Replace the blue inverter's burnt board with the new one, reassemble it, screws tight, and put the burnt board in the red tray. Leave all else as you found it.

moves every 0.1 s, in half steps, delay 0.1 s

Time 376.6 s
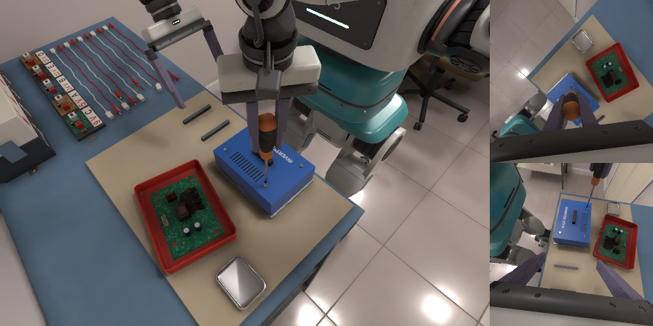C555 R472613377533587462425500434127e446573475 L505599323501600500401501489029e574515298

L500514500501534502500
L501506502500584500500e498522479
L500506500500606500500
L500506500500610500500e496532476
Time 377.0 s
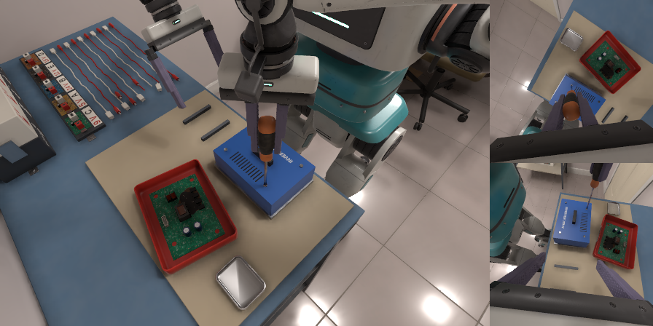C555 R472613377533587462425500434127e446573475 L505600323500600499403500526029e573518295

L500506500500610500500
L500506500500610500500e497532477
L500506500502610499500
L500506500502612499500e496530480
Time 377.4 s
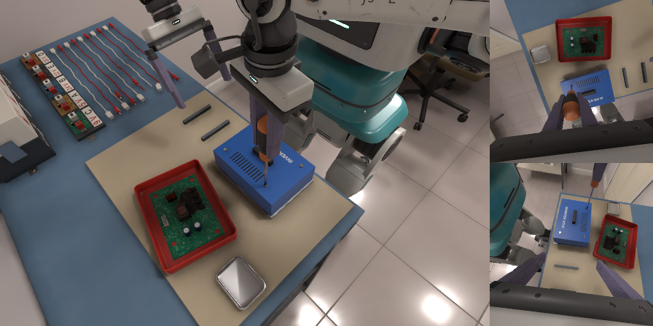C555 R472613377533587462425500434127e446573475 L505600323500600499454501589029e572524291

L500506500500612500500
L500506500500610500500
L500506500502610499500e495530485
L500506500502610499500
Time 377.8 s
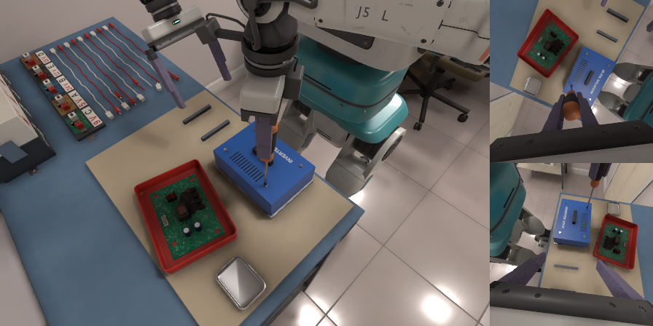C555 R472613377533587462425500434127e446573475 L505600323499600499536501593029e571531287

L500506500500610500500e497526488
L500506500500612500500
L500506500500612500500e495526489
L502506499500610500500
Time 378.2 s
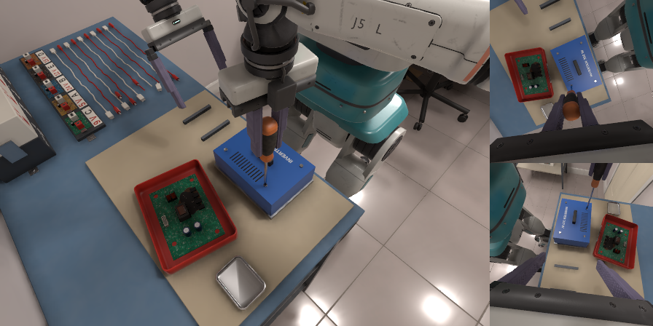C555 R472613377533587462425500434127e446573475 L505600323500600500593501536029e570536285

L502508499502610499500
L500508500502610499500e494526492
L500508500500610500500e495522493
L500508500500612500500e493522494
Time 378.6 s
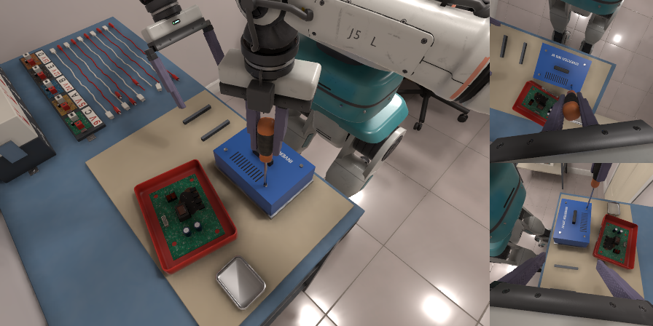C555 R472613377533587462425500434127e446573475 L505600323500600500589500455029e568541283

L500508500500612500500e495524493
L500504500500602500500e494520496
L500494500500558500500
L500482500502506499500
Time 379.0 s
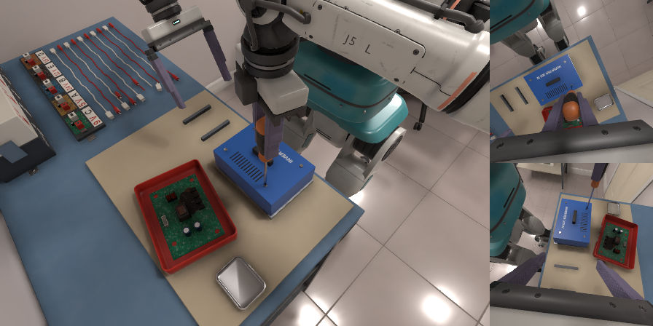C555 R472613377533587462425500434127e446573475 L505600323500600500539500408029e567545282

L500482500502450499500
L500492500500410500500e507478506
L499500498500396500500e509474507
L500500500500392500500
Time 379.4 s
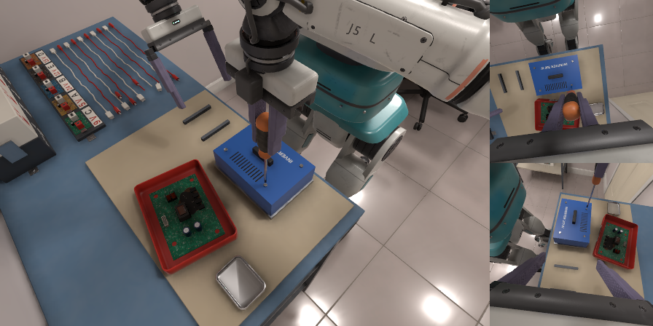C555 R472613377533587462425500434127e446573475 L505598323500600500572500430029e567542283

L500500500500392500500
L500500500500392500500e508474508
L500500500500392500500
L500500500500392500500
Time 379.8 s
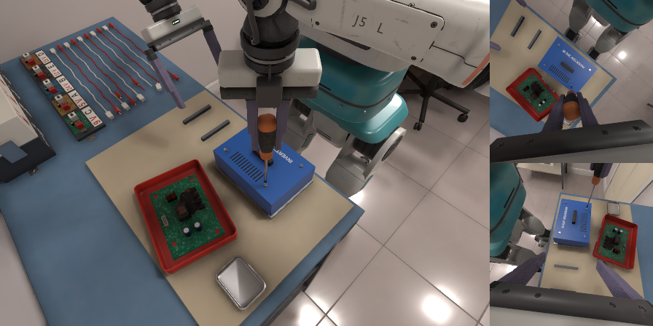C555 R472613377533587462425500434127e446573475 L505598323499600500600501506029e569537284

L500502500500390500500e507476510
L500500500500390500500
L500498500500392500500
L500500500502392499500e507474512
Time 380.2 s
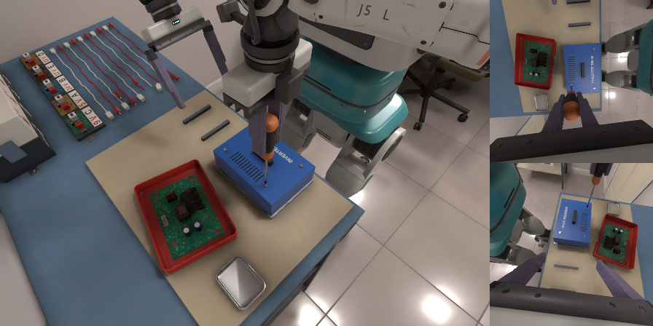C555 R472613377533587462425500434127e446573475 L505598323499600499562501578029e571532286

L500502500502392499500
L501500502500392500500e506472515
L500500500500392500500
L500500500500390500500e508470518
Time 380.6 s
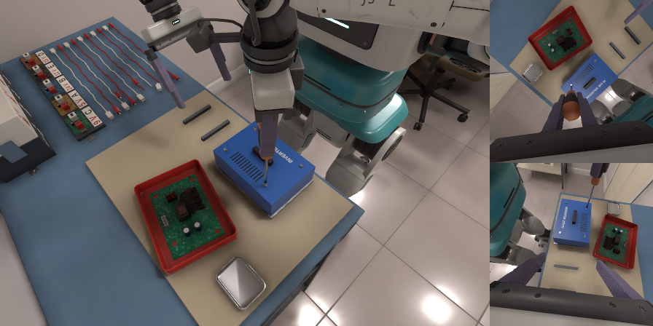C555 R472613377533587462425500434127e446573475 L505598323500600500484500599029e572527289

L500500500500390500500
L500500500500392500500
L500500500500392500500e506470524
L500500500500392500500
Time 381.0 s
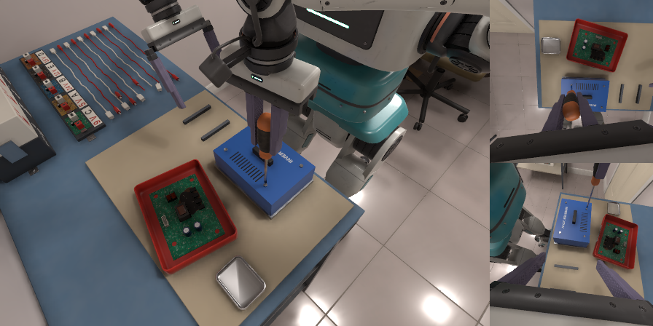C555 R472613377533587462425500434127e446573475 L505599323500600500416500554029e573521293

L500500500501392502500e506468528
L500500500501398502500
L500500500500438500500
L500500500500480500500
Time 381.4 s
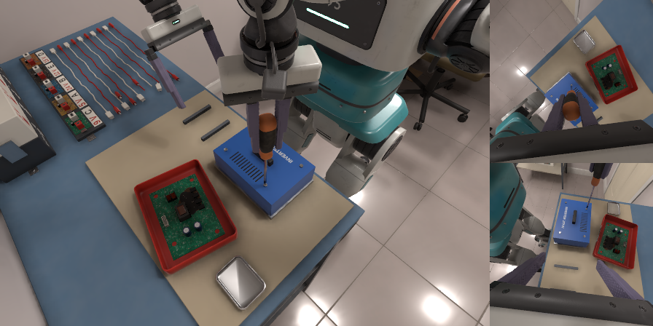C555 R472613377533587462425500434127e446573475 L505599323500600500401500485029e574514299

hold
L502500499500500500500
L500502500500498500500
L500508500500490500500
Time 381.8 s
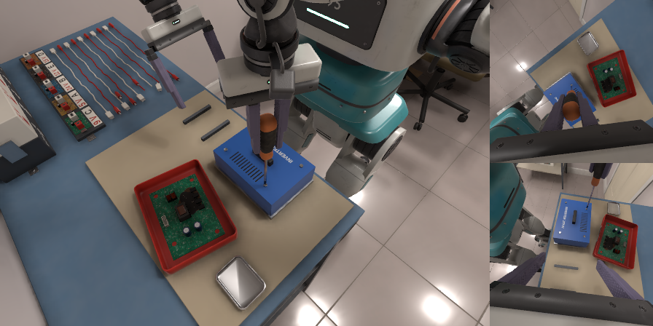C555 R472613377533587462425500434127e446573475 L505599323500600500403500476029e574513300

L500516500
L500512500500534500500
L500506500500584500500e497522477
L500506500500606500500
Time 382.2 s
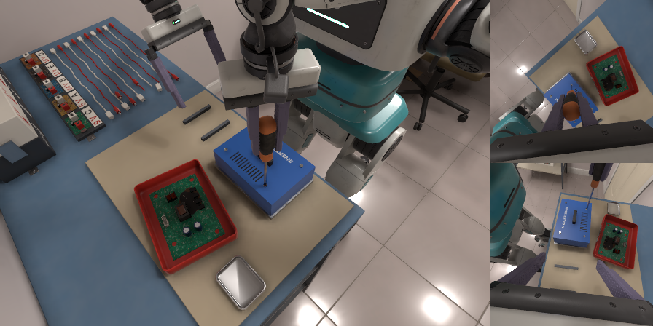C555 R472613377533587462425500434127e446573475 L505600323500600499400500492029e574514299

L500506500500610500500
L500506500500610500500e497534473
L499506498502610499500
L500506500502610499500e495532478
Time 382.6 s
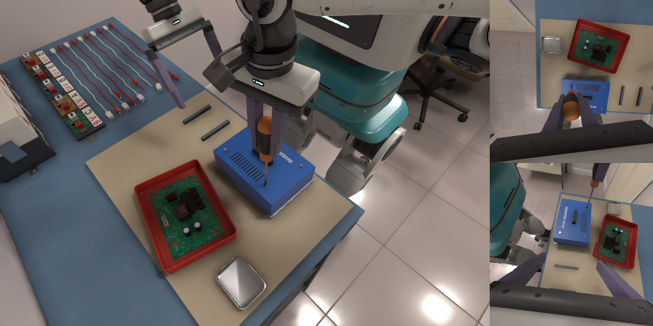C555 R472613377533587462425500434127e446573475 L505600323500600499427500568029e573521293

L500506500500610500500
L500506500500612500500e496530480
L500506500502612499500
L500508500502610499500e495530485
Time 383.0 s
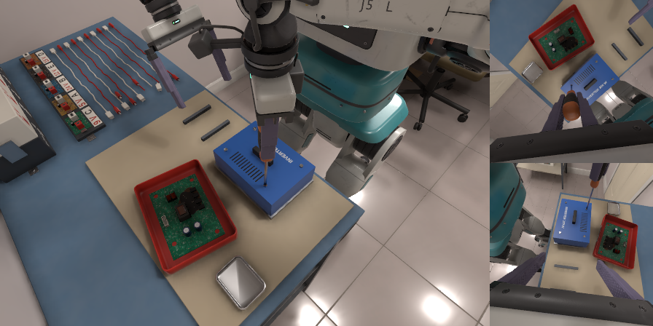C555 R472613377533587462425500434127e446573475 L505600323500600499502501600029e572527289

L500508500500610500500e496528486
L500508500500610500500e494530485
L502508499502610499500e494528487
L502508499502610499500e494528487
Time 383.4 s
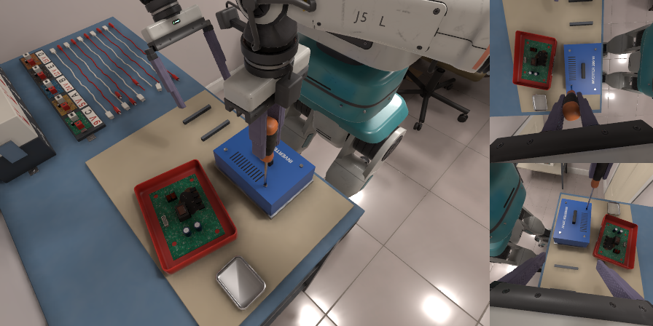C555 R472613377533587462425500434127e446573475 L505600323500600499575501566029e570533286

L500508500500612500500e493526490
L500508500500612500500
L500508500499610498500
L501508497502610499500e494526492
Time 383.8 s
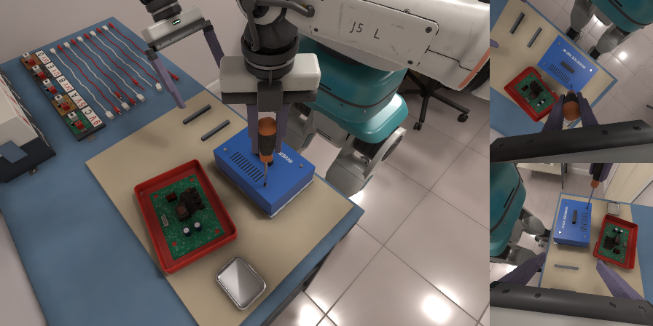C555 R472613377533587462425500434127e446573475 L505600323499600500599500488029e569538284

L501508497502610499500e497522493
L502508499500610500500e493524494
L500506500500602500500e491522495
L500494500499558498500
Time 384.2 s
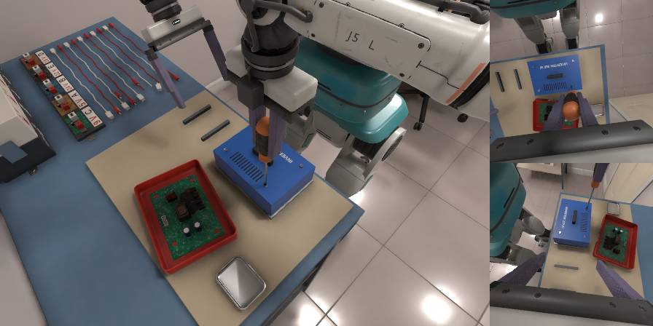C555 R472613377533587462425500434127e446573475 L505600323500600500558500419029e568543282

L500482500500506500500
L502482499500452500500
L502492499500410500500e507480506
L499500498500394500500e509476507
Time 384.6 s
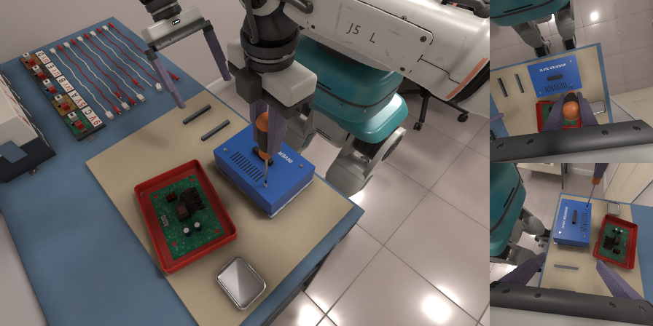C555 R472613377533587462425500434127e446573475 L505598323500600500567500426029e567542283

L498500501500392500500
L498500501500392500500
L500500500500392500500e509476507
L500500500500392500500
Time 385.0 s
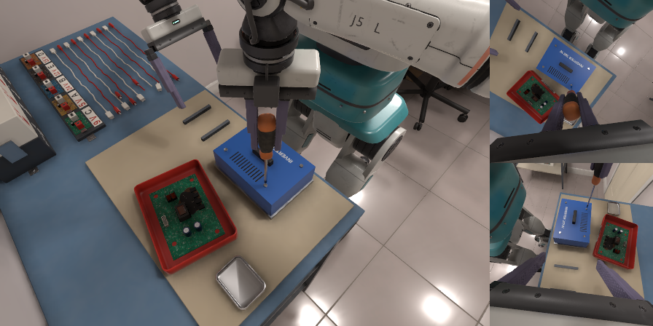C555 R472613377533587462425500434127e446573475 L505598323500600500600500499029e569538284

L500500500500392500500e508474509
L500500500500392500500
L500500500500390500500e509474511
L500500500501390502500
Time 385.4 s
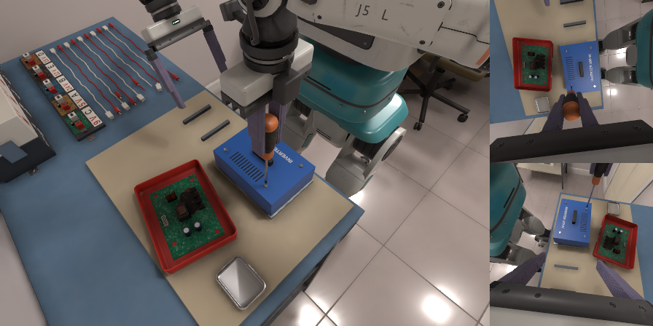C555 R472613377533587462425500434127e446573475 L505598323500600500568500574029e570532286

L500500500500392500500e508472514
L500500500500392500500
L500500500500392500500
L500502500500392500500e505472517
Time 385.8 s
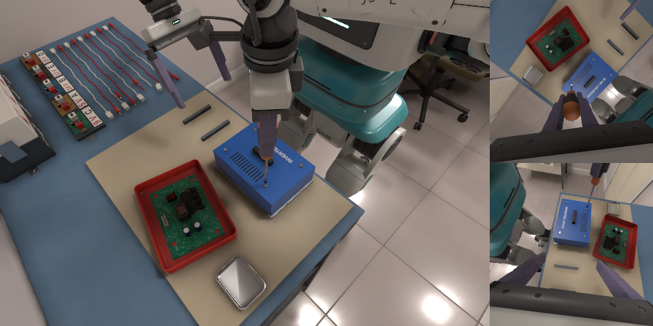C555 R472613377533587462425500434127e446573475 L505598323500600500490500600029e572526289

L500500500500392500500
L500500500500392500500e508470523
L500500500501390502500
L500500500501390502500e507470525
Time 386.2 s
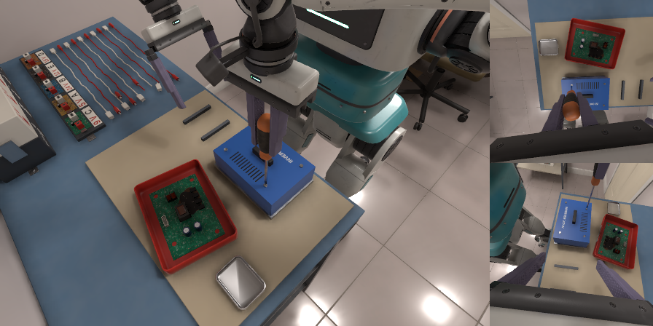C555 R472613377533587462425500434127e446573475 L505599323500600500420500559029e573520294

L501500502500392500500
L501500502500392500500
L500500500500400500500e501486513
L500500500500438500500
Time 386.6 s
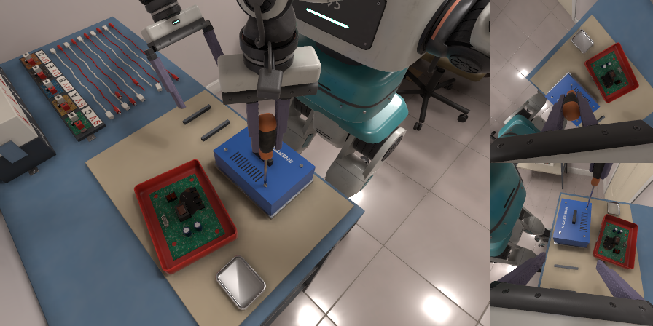C555 R472613377533587462425500434127e446573475 L505599323500600499402500481029e574514299

hold
hold
L502500499500500500500
hold
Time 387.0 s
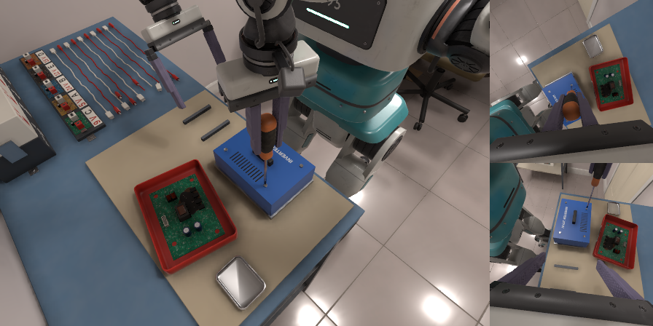C555 R472613377533587462425500434127e446573475 L505599323500600500407500463029e574513300

L500500500500498500500
L500508500500490500500
L500516500
L500512500500532500500
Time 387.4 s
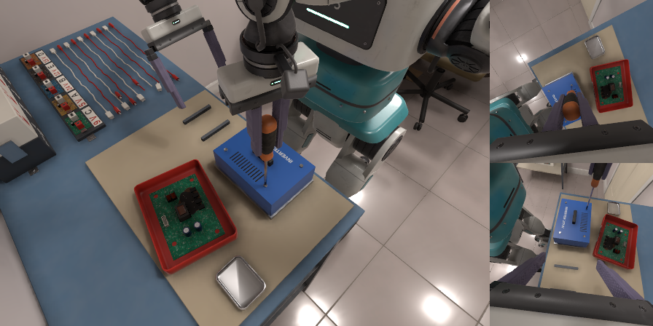C555 R472613377533587462425500434127e446573475 L505600323500600500408500460029e574513300

L500506500500578500500
L499506498502600499500e498532470
L499506498502606499500
L500506500500606500500
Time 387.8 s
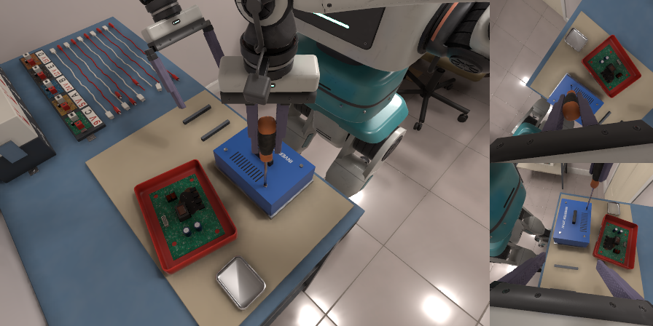C555 R472613377533587462425500434127e446573475 L505601323500600500401500516029e573517296

L500506500500606500500e497530477
L500506500500606500500
L500506500500604500500
L500506500500604500500e494528481
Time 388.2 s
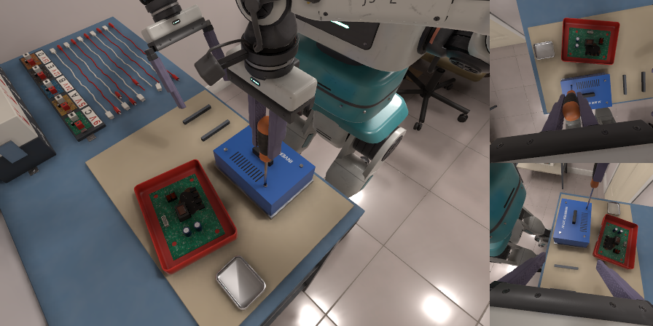C555 R472613377533587462425500434127e446573475 L505601323499600499443500582029e572524291

L499506498502606499500
L500506500502606499500e495528485
L500506500500606500500
L500506500500606500500
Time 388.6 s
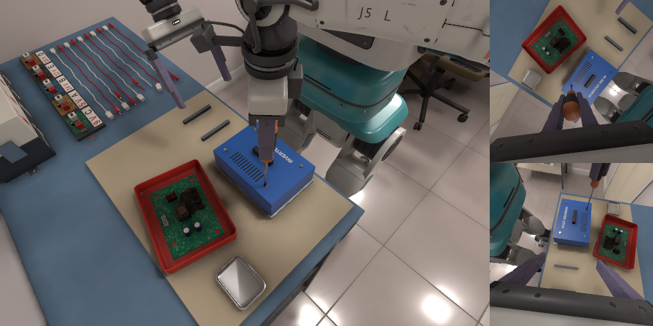C555 R472613377533587462425500434127e446573475 L505601323499600500519500598029e571530287

L502506499500606500500e495524489
L502506499500604500500
L500506500500604500500
L500506500499606498500e492522492
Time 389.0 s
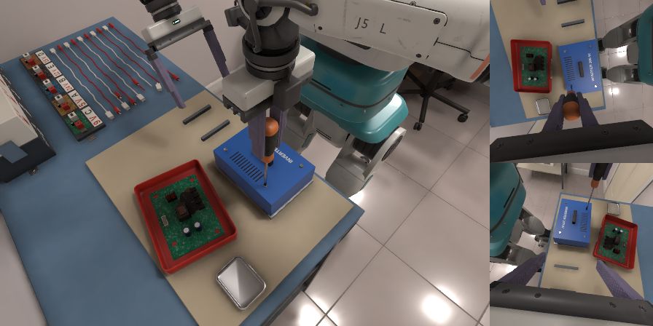C555 R472613377533587462425500434127e446573475 L505601323499600500583501555029e570535285

L500506500499598498500
L500506500500562500500
hold
hold
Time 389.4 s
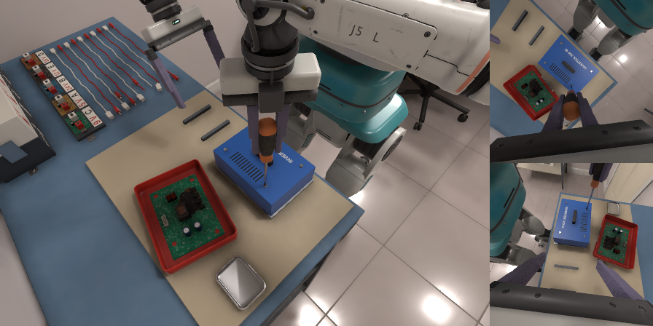C555 R472613377533587462425500434127e446573475 L505601323499600500600501503029e569539283

hold
L499506498500548500500
L499506498500594500500e495520493
L499506498500608500500
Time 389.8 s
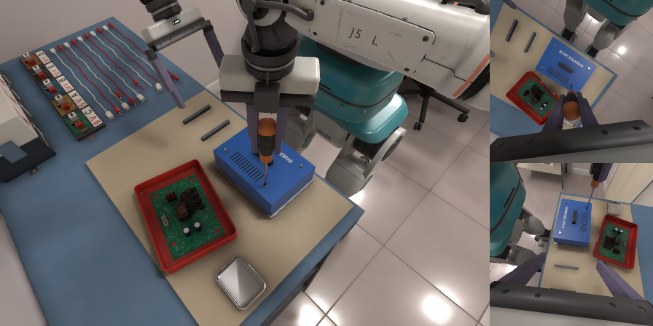C555 R472613377533587462425500434127e446573475 L505601323499600500597501477029e569540283

L500506500500602500500
L500506500500564500500e497512497
L500506500500524500500
hold
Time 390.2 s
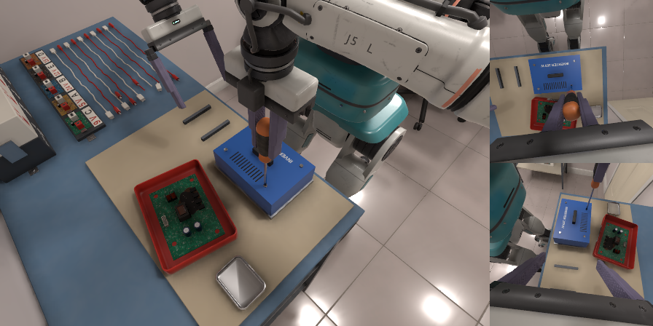C555 R472613377533587462425500434127e446573475 L505601323500600500569500428029e567544282

hold
L500506500500538500500
L500506500500576500500
L500506500500588500500e495516498
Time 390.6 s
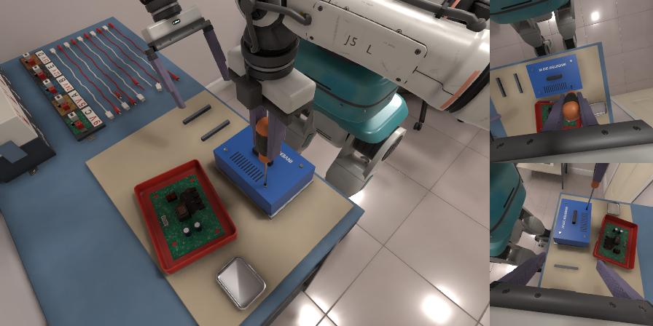C555 R472613377533587462425500434127e446573475 L505601323500600500553500416029e567544282

L500506500500584500500
L500506500500554500500
L500506500500522500500
hold
